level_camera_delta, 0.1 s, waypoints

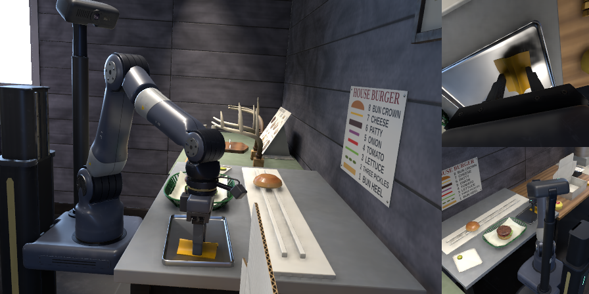R -25 373 760, 0 100 0, -8 0 -100, 45. Base. Camera 391, 1 19 98, 100 -6 0

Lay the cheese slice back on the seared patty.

R500506499500500500481 B500500500
